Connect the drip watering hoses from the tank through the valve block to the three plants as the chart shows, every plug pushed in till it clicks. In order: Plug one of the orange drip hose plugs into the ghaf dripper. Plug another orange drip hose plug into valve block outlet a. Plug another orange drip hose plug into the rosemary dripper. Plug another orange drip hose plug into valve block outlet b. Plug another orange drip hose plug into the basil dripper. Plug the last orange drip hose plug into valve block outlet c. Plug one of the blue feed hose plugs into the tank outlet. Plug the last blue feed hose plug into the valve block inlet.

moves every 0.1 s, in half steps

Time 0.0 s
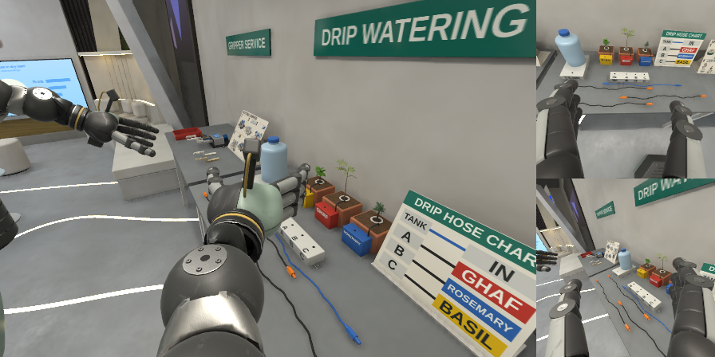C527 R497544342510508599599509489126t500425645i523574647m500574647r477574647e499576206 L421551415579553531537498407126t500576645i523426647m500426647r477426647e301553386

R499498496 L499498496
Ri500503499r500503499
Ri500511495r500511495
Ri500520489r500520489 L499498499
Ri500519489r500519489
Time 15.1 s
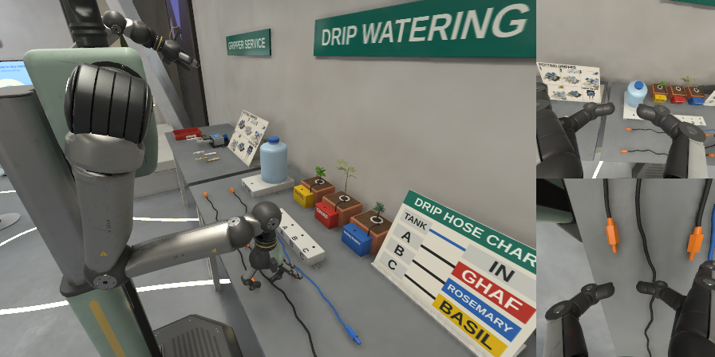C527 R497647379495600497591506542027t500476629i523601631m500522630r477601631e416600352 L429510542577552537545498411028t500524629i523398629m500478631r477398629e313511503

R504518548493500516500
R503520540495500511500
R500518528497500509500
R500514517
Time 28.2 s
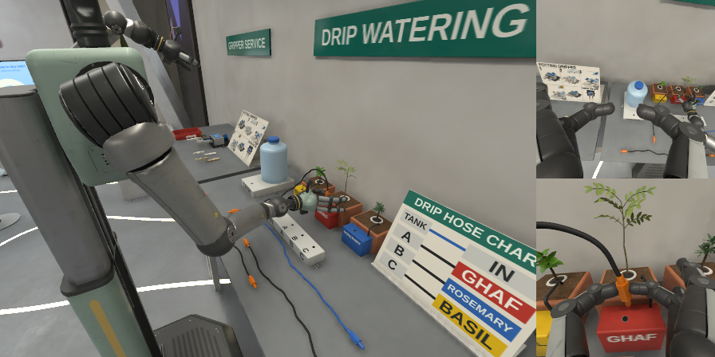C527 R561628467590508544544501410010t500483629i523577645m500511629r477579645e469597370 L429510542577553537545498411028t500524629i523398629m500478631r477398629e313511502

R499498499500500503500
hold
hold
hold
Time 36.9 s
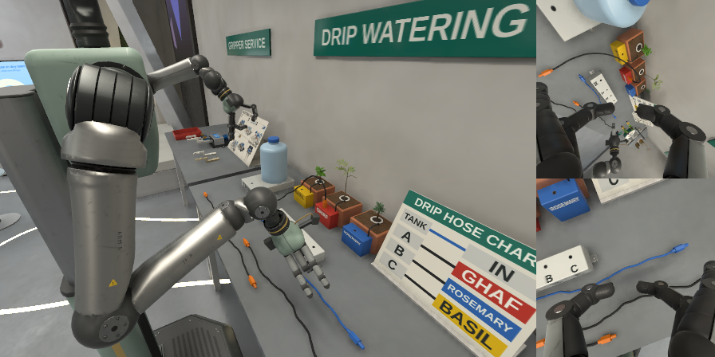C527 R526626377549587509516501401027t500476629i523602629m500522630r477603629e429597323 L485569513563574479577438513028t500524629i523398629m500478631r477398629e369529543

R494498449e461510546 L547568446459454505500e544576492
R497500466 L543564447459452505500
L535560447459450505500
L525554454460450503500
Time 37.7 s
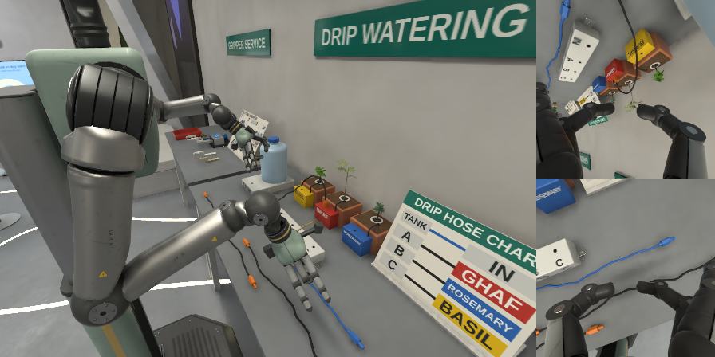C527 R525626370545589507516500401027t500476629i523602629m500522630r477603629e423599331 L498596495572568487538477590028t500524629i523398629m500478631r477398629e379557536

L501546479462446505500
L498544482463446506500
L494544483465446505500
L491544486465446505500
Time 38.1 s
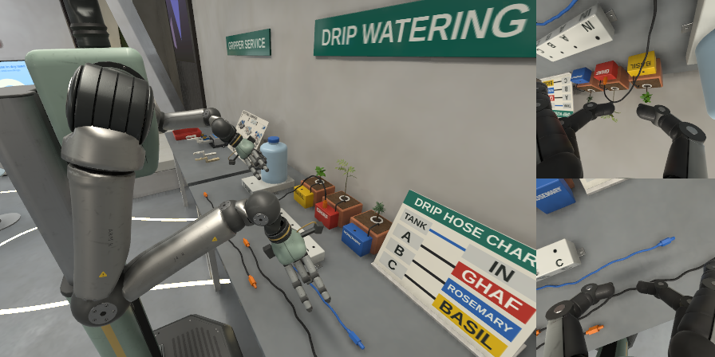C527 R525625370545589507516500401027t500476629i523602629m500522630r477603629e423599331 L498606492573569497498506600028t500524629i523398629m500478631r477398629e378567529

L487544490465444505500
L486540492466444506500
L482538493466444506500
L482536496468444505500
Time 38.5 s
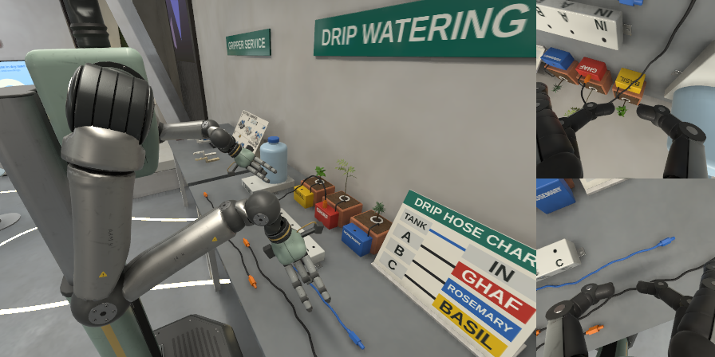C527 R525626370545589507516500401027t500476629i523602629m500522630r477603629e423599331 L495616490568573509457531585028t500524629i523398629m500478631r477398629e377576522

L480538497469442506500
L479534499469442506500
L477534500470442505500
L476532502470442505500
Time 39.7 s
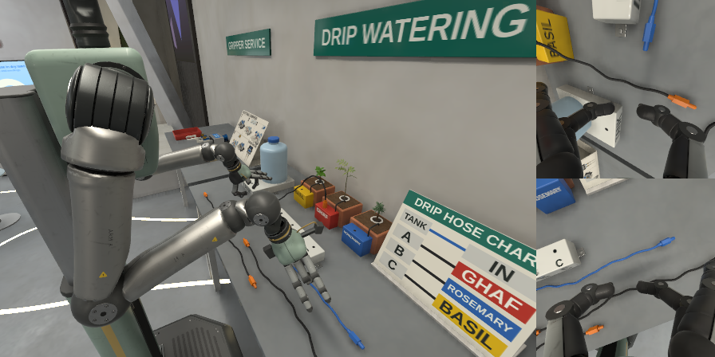C527 R525626370545589507516500401027t500476629i523602629m500522630r477603629e423599331 L479637493532591526422541453028t500524629i523398629m500478631r477398629e373600479

L472522503477438503500
L472522500479438505500
L472520498479438505500
L472520495477438506500
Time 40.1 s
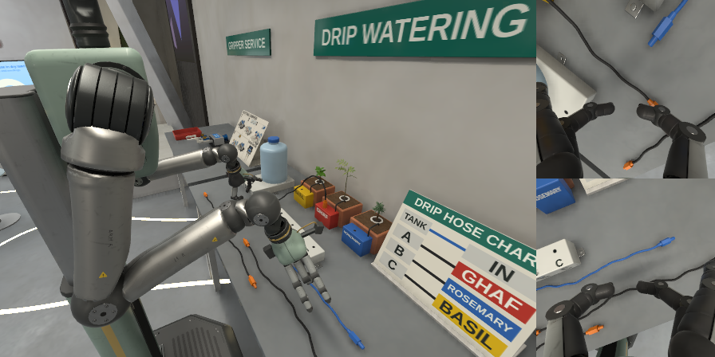C527 R525626370545589507516500401027t500476629i523602629m500522630r477603629e423599331 L472642493518596521453527416028t500524629i523398629m500478631r477398629e374602470

L472520492479438507500
L470520491480438509500
L470520488480440509500
L473520485480446509500
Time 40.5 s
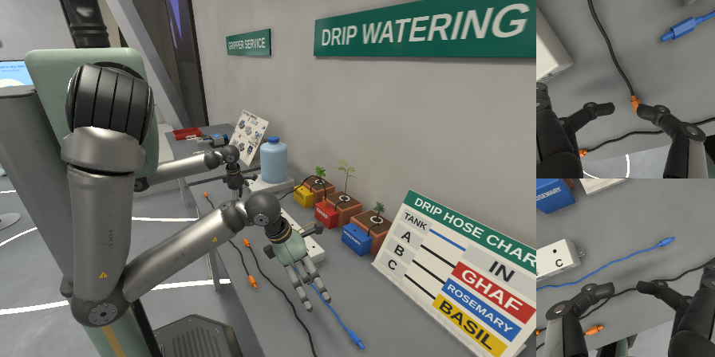C527 R525626370545589507516500401027t500476629i523602629m500522630r477603629e423599331 L466647491504599510496510401028t500524629i523398629m500478631r477398629e377603462

L477514483483454509500
L483510486489464509500
L487508490492474506500
L491504494494486503500
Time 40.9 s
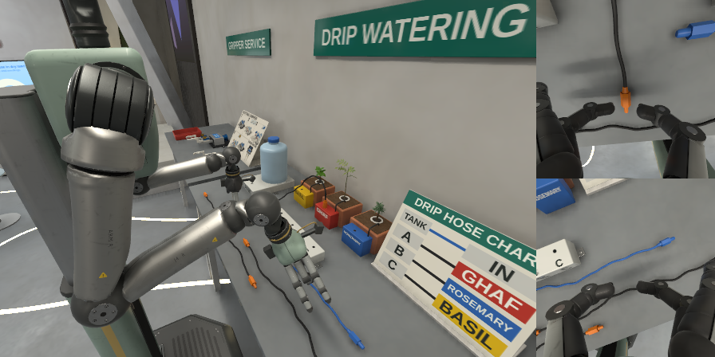C527 R525626369545589507516500401027t500476629i523602629m500522630r477603629e423599331 L462650487497600500524501403028t500524629i523398629m500478631r477398629e379603457

L494500497499494501500
hold
hold
hold
hold
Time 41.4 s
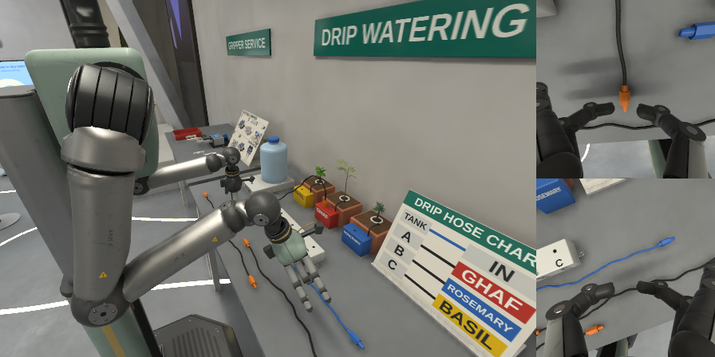C527 R525626370545589507516500401027t500476629i523602629m500522630r477603629e423599331 L462650487496600500527501404028t500524629i523398629m500478631r477398629e379603457

R497498500 L499500501
R496498501
L499498501
hold
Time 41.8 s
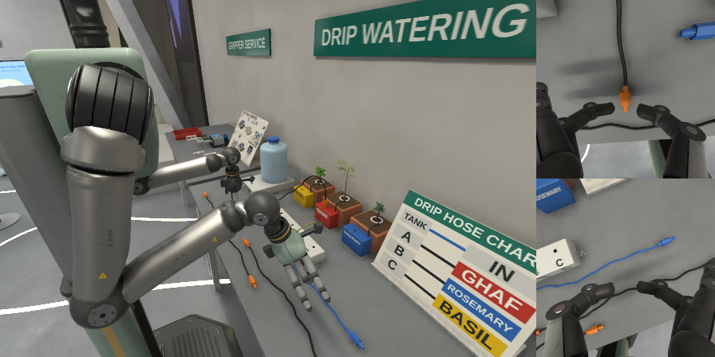C527 R525625370545589507515500401027t500476629i523602629m500522630r477603629e423598330 L462650487496600500527501404028t500524629i523398629m500478631r477398629e379603457

hold
hold
L497502500
L497508500500498503500
L497510500499496504500
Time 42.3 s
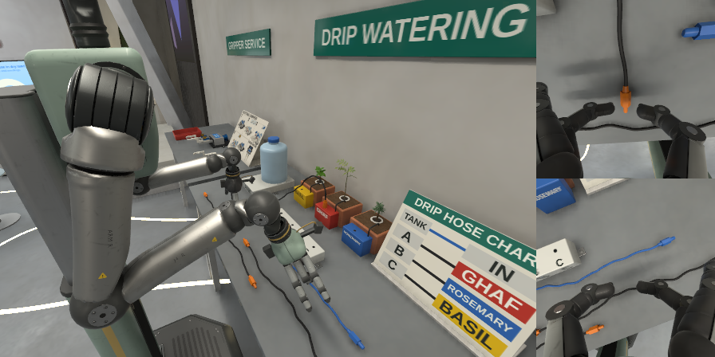C527 R525625370545589507516500401027t500476629i523602629m500522630r477603629e423598330 L461652487495600500528501404028t500524629i523398629m500478631r477398629e380603457

L499510501499494504500
L499510501500494506500
L497510500500494506500
L499510499499494504500
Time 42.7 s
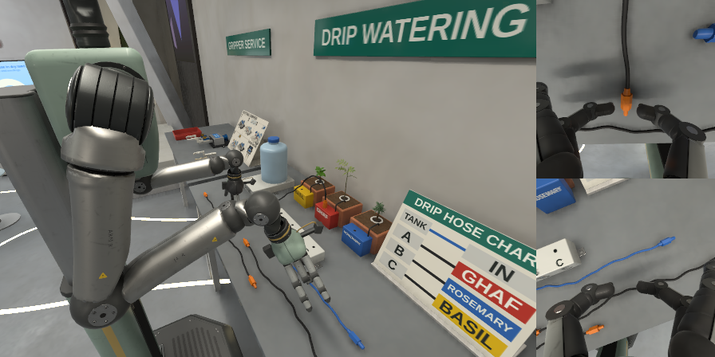C527 R525626370545589507516500401027t500476629i523602629m500522630r477603629e423598330 L461654488491600499532502405028t500524629i523398629m500478631r477398629e381603459

L499510499499496504500
L497510500499496504500
L497510500
L499510499
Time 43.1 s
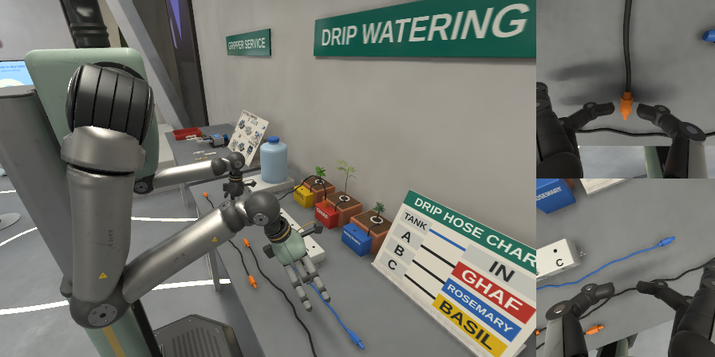C527 R525626370545589507516500401027t500476629i523602629m500522630r477603629e423598330 L461657488489599498534502406028t500524629i523398629m500478631r477398629e383603459

L499512499
L497512500
L497510500
L497508500
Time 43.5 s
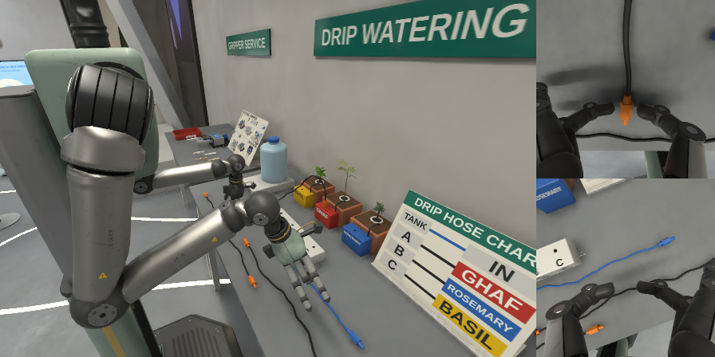C527 R525626370545589507516500401027t500476629i523602629m500522630r477603629e423598330 L461659488489599498534502406028t500524629i523398629m500478631r477398629e382603459

L499508499
L499508499
L499506499
hold
L497502500
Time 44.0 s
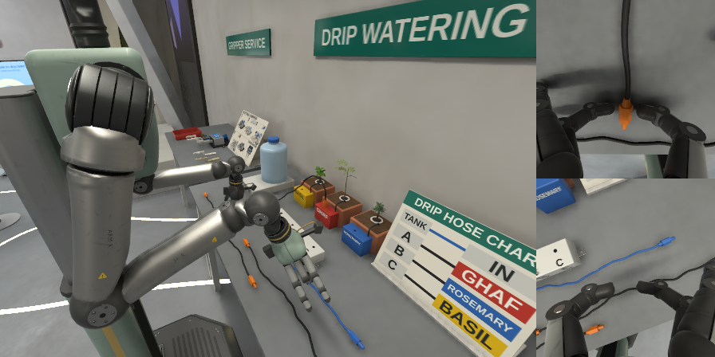C527 R525626370545589507516500401027t500476629i523602629m500522630r477603629e423598330 L461661487489599498534502406027t500523629i523398629m500478630r477398629e382603459

hold
L497498500
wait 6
L500502500
Lt500497500m500501500
L497502500t500494500m500505500
L497502500
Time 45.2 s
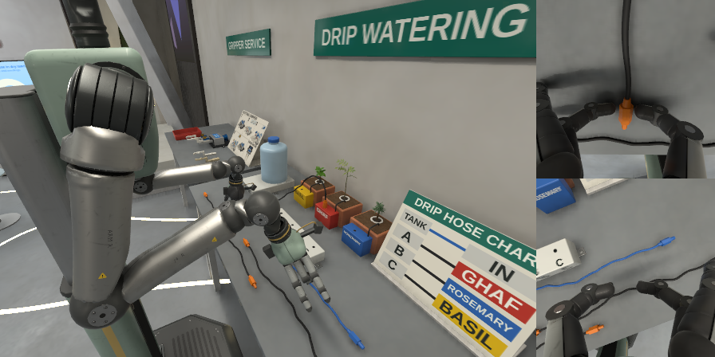C527 R525626370545589507516500401027t500476629i523602629m500522630r477603629e423598330 L461661488489599498534502406022t500520628i523398629m500481630r477398629e382603459

Lm500505500
Lm500504501
Lt500498501m500504501
Lt500498500m500502500
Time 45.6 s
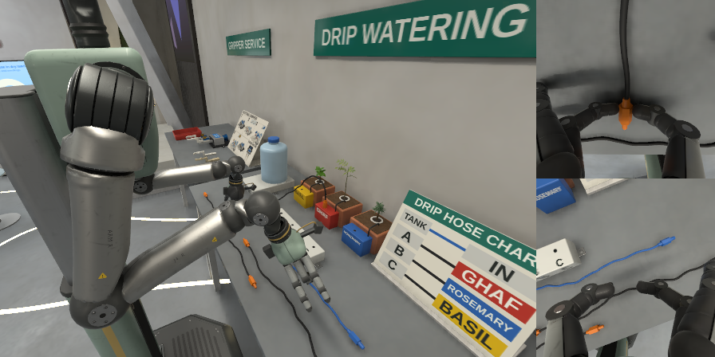C527 R525626370545589507516500401027t500476629i523602629m500522630r477603629e423598330 L461661488489599498534502406015t500518629i523398629m500484631r477398629e382603459

Lt500498498i500501501m500506497r500501501
Lt500493496i500506505m500514492r500506505
Lt500489493m500520487
Li500506505m500518489r500506505
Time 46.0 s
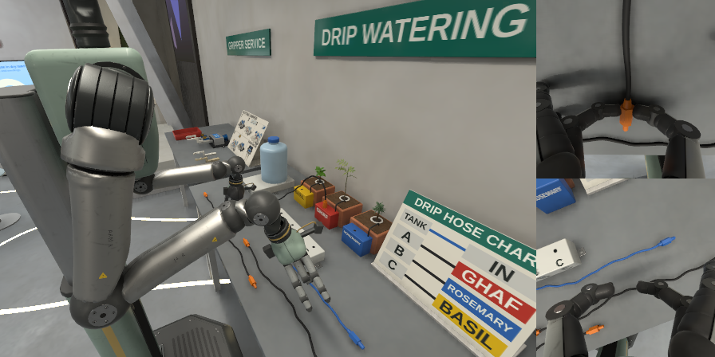C527 R525626370545589507516500401027t500476629i523602629m500522630r477603629e423598330 L461661488489599498534502406010t500517628i523399630m500489627r477403633e382603459

L499502499t500487493i500506505m500517491r500506505
Li500506505m500516493r500507505
hold
Lt500487492i500506505r500507505
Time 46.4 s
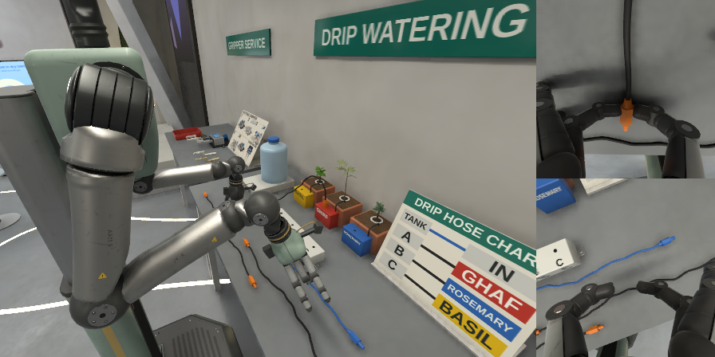C527 R524626370545589507516500401027t500476629i523602629m500522630r477603629e423598330 L461661488489599499534502406010t500517628i523400632m500489628r477406636e382603460

hold
hold
L503480497i500506505r500507504
L507456493499502496500
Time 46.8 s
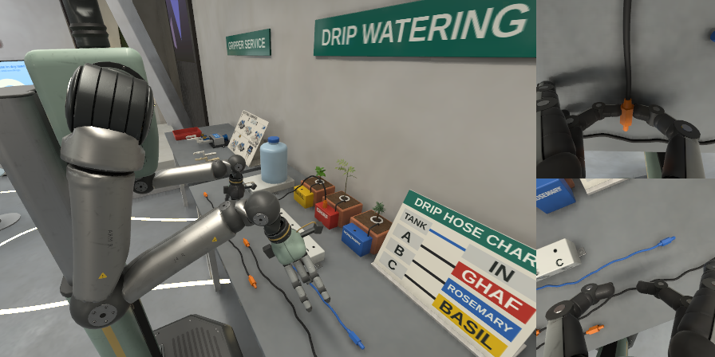C527 R525626370545589507515500401027t500476629i523602629m500522630r477603629e423598330 L462658487489599499534502406010t500517629i523404635m500489628r477412640e382603460

L520436486503506483500i500506505r500505503
L529424476508510469500i500506504r500506503
L541428467512514456500
L548438463515516447500t500486491i500504502m500516493
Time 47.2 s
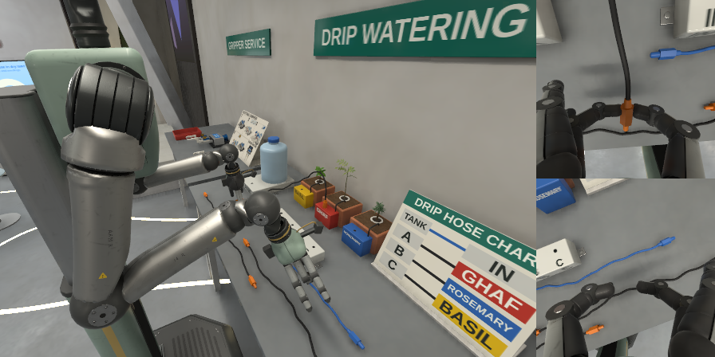C527 R525625370545589507516500401027t500476629i523602629m500522630r477603629e423598330 L470643482515599505526501404010t500517629i523411640m500489628r477418643e377603458

L552452461513520446500i500504502r500504502
L555462461513522446500i500505503r500504502
L559470460509526445500i500506503
L559476462505530446500e479488410
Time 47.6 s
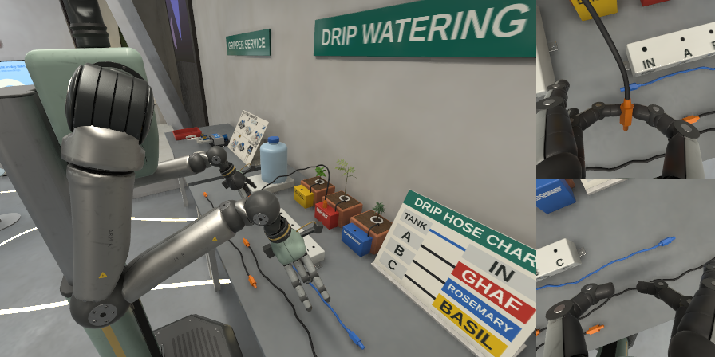C527 R524625370545589507516500401027t500476629i523602629m500522630r477603629e423598330 L483635473553585506509502400010t500516629i523417643m500488628r477422645e365600455

L560482461502532449500
L559488460498534453500t500487490i500503501
L560492461494536455500
L560496464488540455500
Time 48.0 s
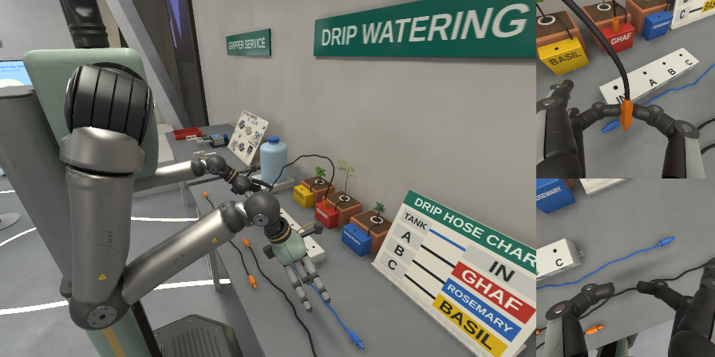C527 R525626369545589507516500401027t500476629i523602629m500522630r477603629e423599330 L497632464578562488484501401010t500516628i523421645m500488629r477422645e368600445

L562500462484542456500
L566502461481544459500
L567506459481542462500
L570508459481542462500
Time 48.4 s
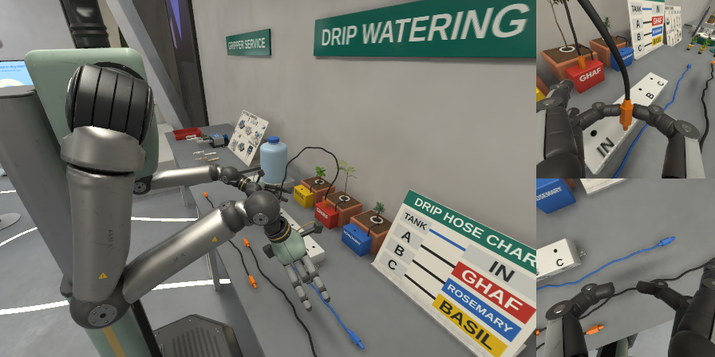C527 R525625370545589507515500401027t500476629i523602629m500522630r477603629e423599330 L512632455583533456454498411010t500516628i523421645m500488629r477422645e380603458

L566510461481538465500
L556510468485532472500
L542510477491520483500
L531506483496510493500
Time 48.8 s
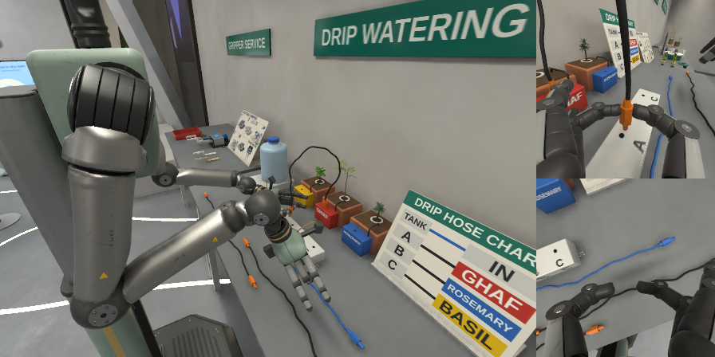C527 R525626370545589507516500401027t500476629i523602629m500522630r477603629e423598330 L524634448577514438437499422010t500516628i523421645m500488629r477422645e400602470

L515502487
hold
hold
Li500501501m500516493
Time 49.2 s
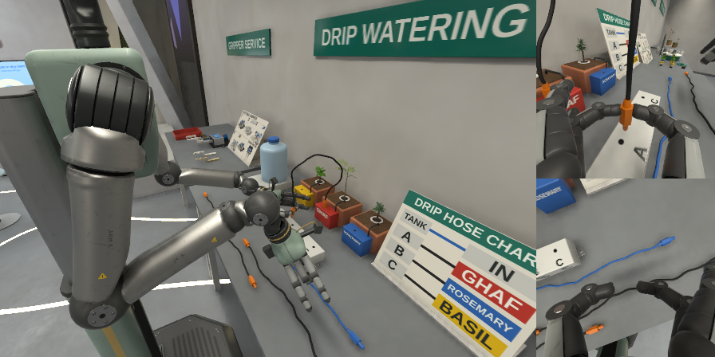C527 R524625370545589507516500401027t500476629i523602629m500522630r477603629e423598330 L525634447576514437436499423010t500516628i523421645m500488629r477422645e403602470

L499500501
hold
hold
L496506501501500499500
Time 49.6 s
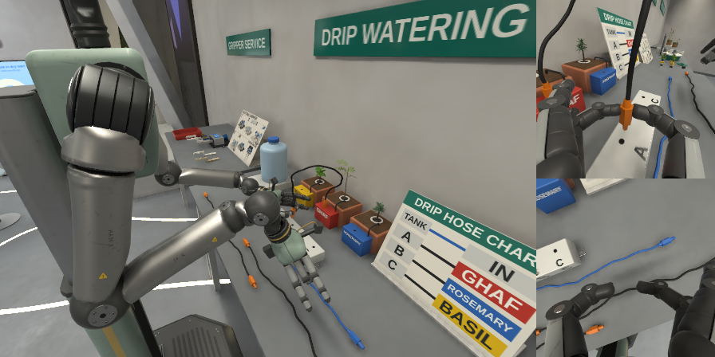C527 R525626370545589507515500401027t500476629i523602629m500522630r477603629e423598330 L525634447576514437437499423010t500516628i523422645m500488629r477422645e403602471

L496514504
L494522506501498499500
L494524506503498497500
L497522503
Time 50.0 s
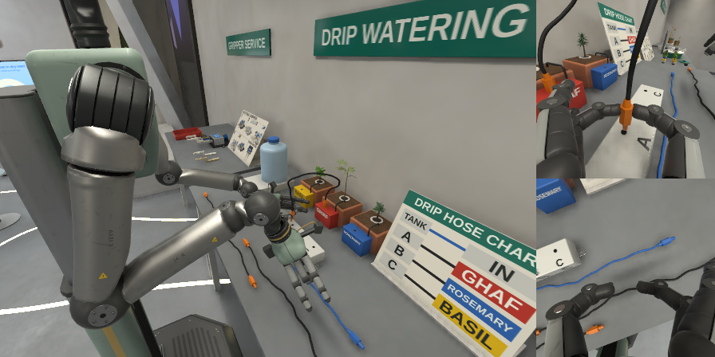C527 R525626370545589507516500401027t500476629i523602629m500522630r477603629e423598330 L524639448577513438437502422010t500516628i523422646m500488629r477422645e403602471

L499514501
L499512499
L501510496
L501510496
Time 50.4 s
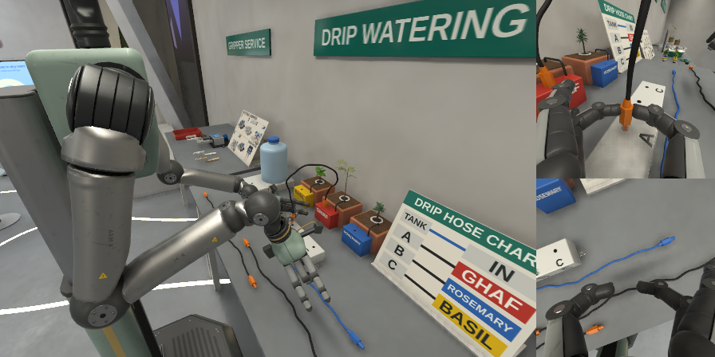C527 R525626370545589507516500401027t500476629i523602629m500522630r477603629e423598330 L525642448577513438437502422010t500516628i523422646m500488629r477422645e405601472

L501508496
L499508499
L496506501
L492508506t500486490m500516494
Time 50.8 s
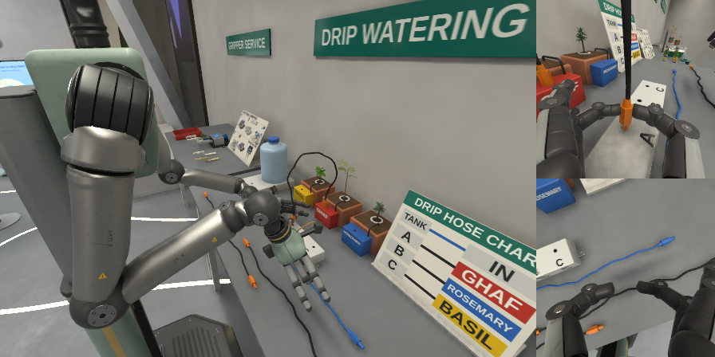C527 R524625370545589507516500401027t500476629i523602629m500522630r477603629e423598330 L525643447577513438437502422010t500516628i523422646m500488629r477422645e406601473

L492510506
L493512504
Lt500485489m500519491
hold
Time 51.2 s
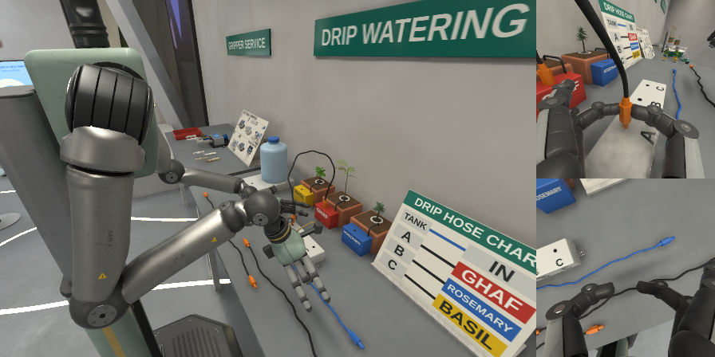C527 R524626370545589507515500401027t500476629i523602629m500522630r477603629e423598330 L525643448577513438437502422009t500514627i523422646m500487631r477422645e406601473

hold
Lt500486490m500520489
L493504502
L497486500
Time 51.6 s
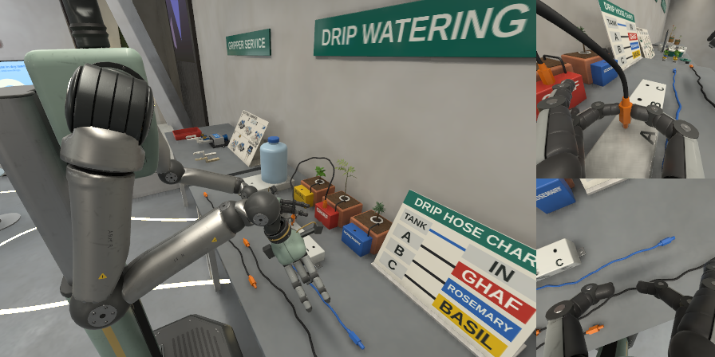C527 R525626370545589507516500401027t500476629i523602629m500522630r477603629e423599330 L525643448577514438437502422009t500514627i523422646m500487631r477422645e405601473

L503468497
L506460494
L504468493
L501482496
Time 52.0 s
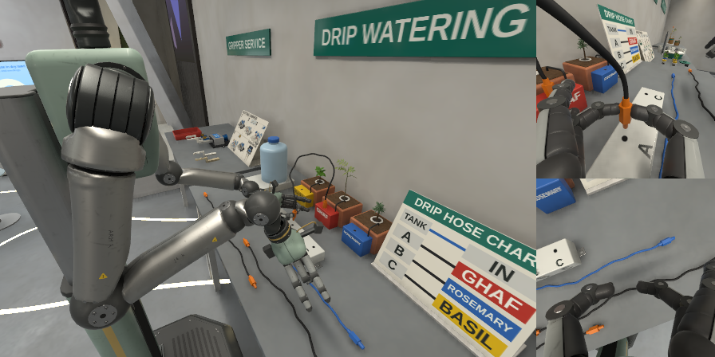C527 R525625370545589507516500401027t500476629i523602629m500522630r477603629e423598330 L526636447577513438437502422009t500514627i523422646m500487631r477422645e404602471

hold
hold
hold
hold
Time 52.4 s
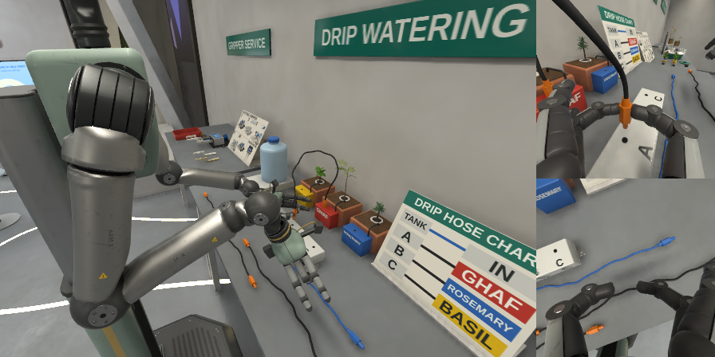C527 R525626370545589507516500401027t500476629i523602629m500522630r477603629e423598330 L526636447577513438437501422009t500514627i523422646m500487631r477422645e404601471

L494506500503500500500
L492512503504500499500
L489516503506502497500t500487491m500521488
L490518504506502497500
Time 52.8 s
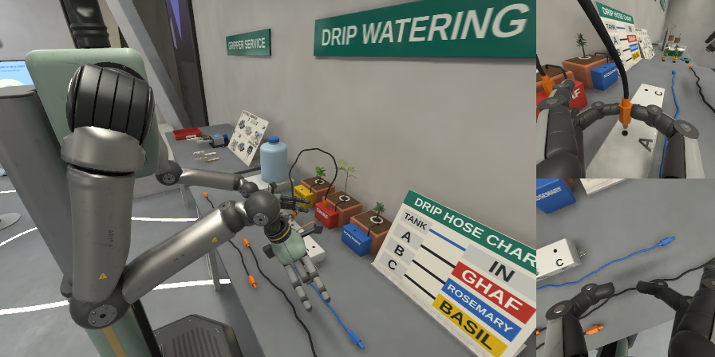C527 R525625370545589507516500401027t500476629i523602629m500522630r477603629e423598330 L525639448577515438437505423009t500514627i523422646m500487631r477422645e403601472

L493516502504500499500
L496512499503500500500
L497510497
L501510499
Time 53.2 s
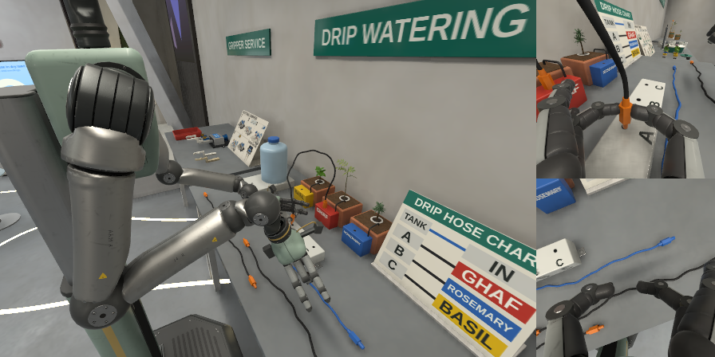C527 R525626370545589507516500401027t500476629i523602629m500522630r477603629e423598330 L524642448577515438437506423009t500514627i523422646m500487631r477422645e404601472

L503510497
L503510497
L499510499
L494510503
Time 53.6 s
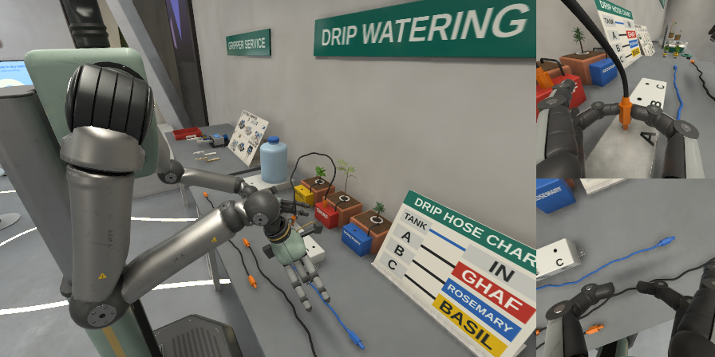C527 R524625370545589507516500401027t500476629i523602629m500522630r477603629e423598330 L525643447577515438437507423009t500514627i523422646m500487631r477422645e405601473

L493514504
L492516506
L490516504501500501500
Lt500488493m500522485
